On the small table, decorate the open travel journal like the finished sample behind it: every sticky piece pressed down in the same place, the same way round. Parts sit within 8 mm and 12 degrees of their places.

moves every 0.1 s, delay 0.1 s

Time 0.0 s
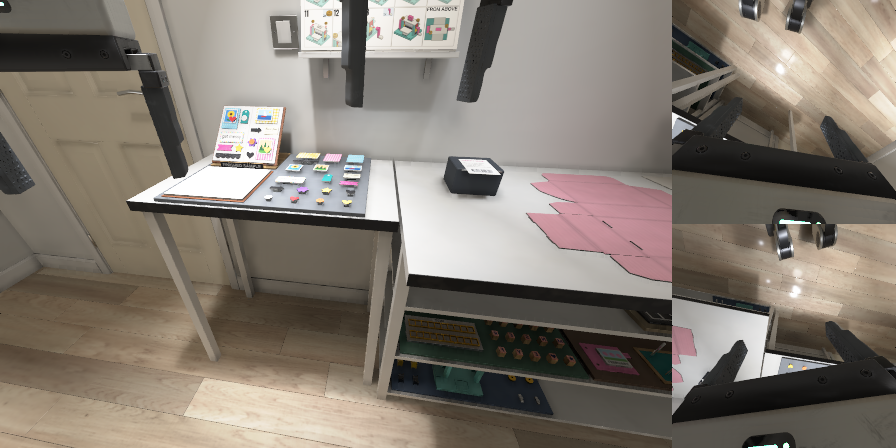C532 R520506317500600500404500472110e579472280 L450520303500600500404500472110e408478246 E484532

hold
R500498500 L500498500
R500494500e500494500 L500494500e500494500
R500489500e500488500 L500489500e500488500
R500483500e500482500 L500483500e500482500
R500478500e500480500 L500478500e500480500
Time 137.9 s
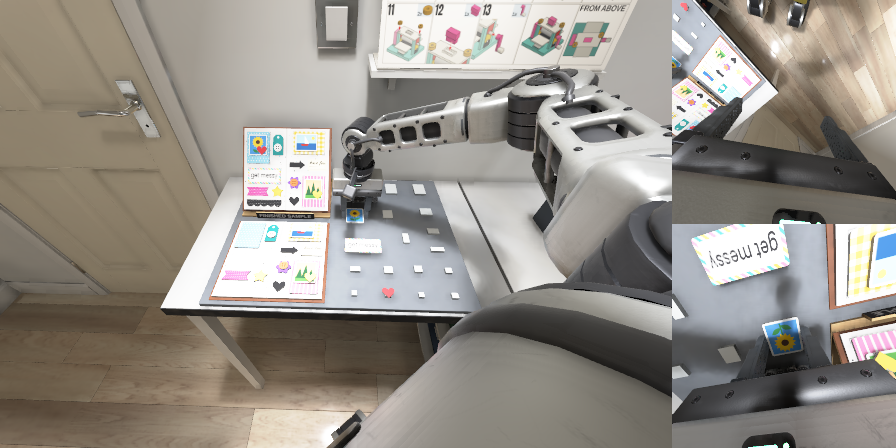C546 R514615370500600500400500504045e570532334 L429516286500600500418500443110e406473219 E465546

hold
R500500500500500500494
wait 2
R500495500
R500490498
R497487487
R493489475
R480493467
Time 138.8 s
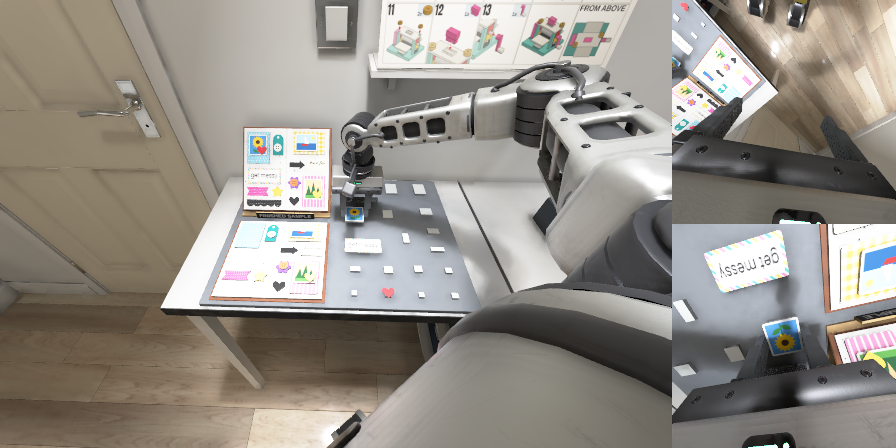C546 R513611367500600500400500504045e572531333 L429516286500600500418500443110e406473219 E465546

R467498467
R455500477
R448500490
R445500497e450502509
R445500499e447502506
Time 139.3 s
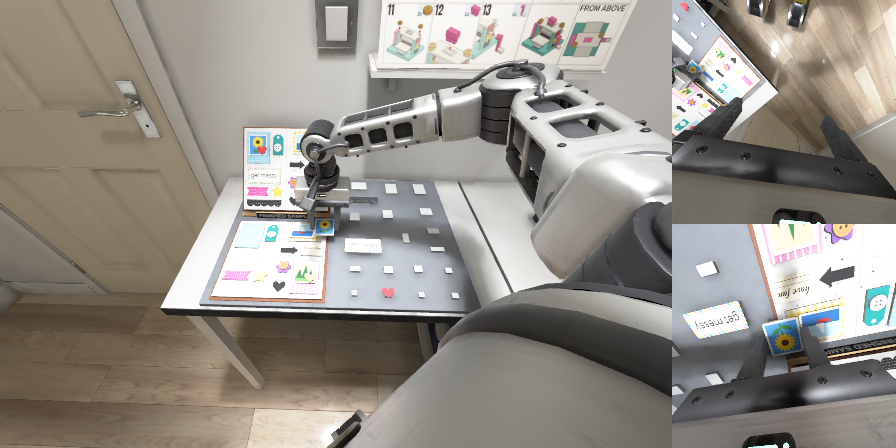C546 R492610355500600500400500504045e561531336 L429516286500600500418500443110e406473219 E465546

R445500499e446503502
R445500500
R444499500
R446501499
R454502499
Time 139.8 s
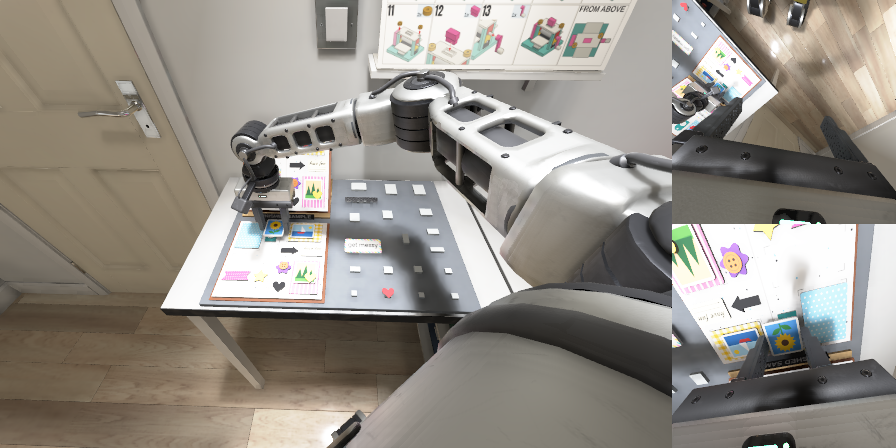C546 R463610355500600499400500504045e532534337 L429516286500600500418500443110e406473219 E465546

R466503500
R482502500
R494501500
hold
hold
R500505501
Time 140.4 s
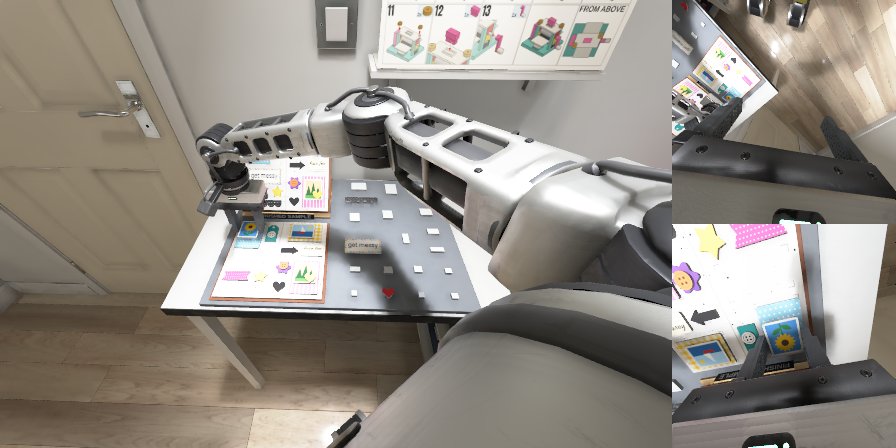C546 R451611355500600500400500504045e516537331 L429516286500600500418500443110e406473219 E465546

R500509501
R500508500
R500503500500500500510
R500500500500500500506
hold
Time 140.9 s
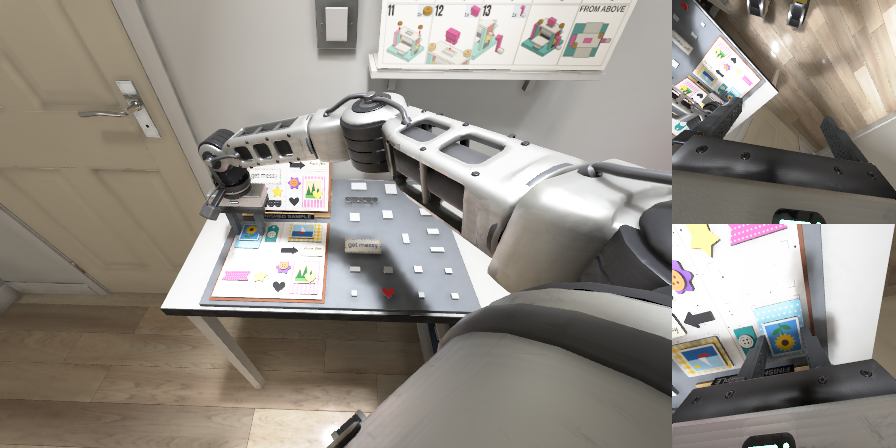C546 R451614355500600500400500504046e515538331 L429516286500600500418500443110e406473219 E465546

hold
hold
R500496500
R500493500
hold
hold
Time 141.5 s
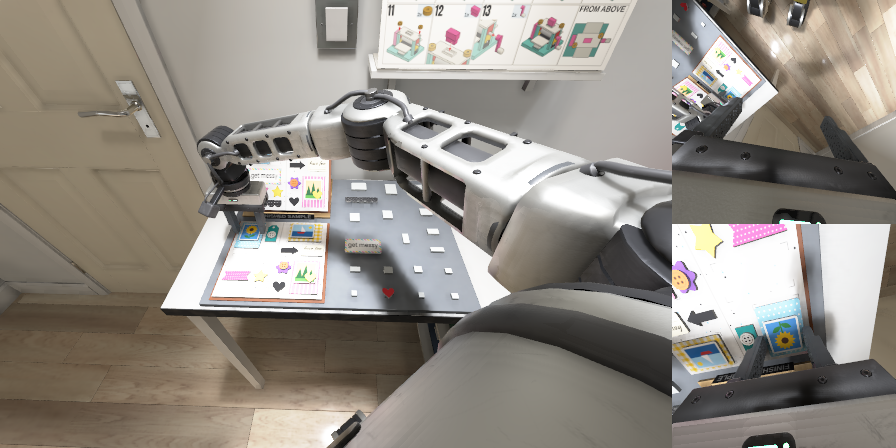C546 R451612355500600500400500504051e516538331 L429516286500600500418500443110e406473219 E465546

R500500500
R500500500500500500460
R500500500500500500460
R500500500500500500460
R500500500500500500481
hold
